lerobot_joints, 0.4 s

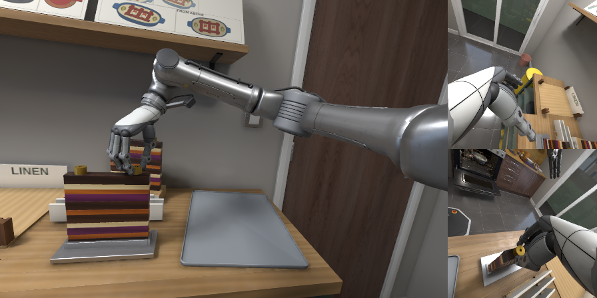R joints 80 50 -56 84 117 -80 -49, 675 -126 217, -1 -1 -100, -18 98 -1, 19, tips 15 32 134, 25 68 136, 6 65 136, -11 65 131. L joints 93 82 -59 125 -108 88 -23, 575 229 370, 64 -49 -59, -36 -87 33, 104, tips 9 10 133, 25 -112 135, 7 -113 135, -11 -113 131. Torso joints 715. Base. Camera 195 89 386, 66 -72 -21, -72 -69 9
{"right_j1.pos": 80.0, "right_j2.pos": 49.7, "right_j3.pos": -56.1, "right_j4.pos": 83.7, "right_j5.pos": 117.5, "right_j6.pos": -80.2, "right_j7.pos": -49.3, "right_grip.pos": 18, "right_thumb_x.pos": 15.5, "right_thumb_y.pos": 31.9, "right_thumb_z.pos": 134.4, "right_index_x.pos": 24.7, "right_index_y.pos": 68.5, "right_index_z.pos": 135.7, "right_middle_x.pos": 6.1, "right_middle_y.pos": 65.4, "right_middle_z.pos": 135.6, "right_ring_x.pos": -11.4, "right_ring_y.pos": 65.1, "right_ring_z.pos": 131.3, "left_j1.pos": 92.6, "left_j2.pos": 82.3, "left_j3.pos": -58.8, "left_j4.pos": 124.9, "left_j5.pos": -107.8, "left_j6.pos": 88.1, "left_j7.pos": -22.6, "left_grip.pos": 100, "left_thumb_x.pos": 8.8, "left_thumb_y.pos": 9.9, "left_thumb_z.pos": 133.1, "left_index_x.pos": 24.9, "left_index_y.pos": -112.5, "left_index_z.pos": 134.8, "left_middle_x.pos": 6.5, "left_middle_y.pos": -112.5, "left_middle_z.pos": 135.3, "left_ring_x.pos": -11.4, "left_ring_y.pos": -113.3, "left_ring_z.pos": 131.3, "t1.pos": 715.0, "forward.pos": 0.0, "left.pos": 0.0, "turn_left.pos": 0.0}

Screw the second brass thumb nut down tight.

{"right_j1.pos": 80.2, "right_j2.pos": 60.6, "right_j3.pos": -66.7, "right_j4.pos": 108.8, "right_j5.pos": 85.1, "right_j6.pos": -57.1, "right_j7.pos": 18.3, "right_grip.pos": 0, "right_thumb_x.pos": 17.2, "right_thumb_y.pos": 54.4, "right_thumb_z.pos": 126.4, "right_index_x.pos": 23.5, "right_index_y.pos": 54.0, "right_index_z.pos": 130.8, "right_middle_x.pos": 6.1, "right_middle_y.pos": 59.7, "right_middle_z.pos": 132.6, "right_ring_x.pos": -11.4, "right_ring_y.pos": 61.6, "right_ring_z.pos": 131.3, "left_j1.pos": 92.6, "left_j2.pos": 82.2, "left_j3.pos": -58.8, "left_j4.pos": 124.7, "left_j5.pos": -107.8, "left_j6.pos": 88.1, "left_j7.pos": -22.8, "left_grip.pos": 100, "left_thumb_x.pos": 8.8, "left_thumb_y.pos": 9.9, "left_thumb_z.pos": 133.1, "left_index_x.pos": 24.9, "left_index_y.pos": -112.5, "left_index_z.pos": 134.8, "left_middle_x.pos": 6.5, "left_middle_y.pos": -112.5, "left_middle_z.pos": 135.3, "left_ring_x.pos": -11.4, "left_ring_y.pos": -113.3, "left_ring_z.pos": 131.3, "t1.pos": 714.8, "forward.pos": 0.0, "left.pos": 0.0, "turn_left.pos": 0.0}
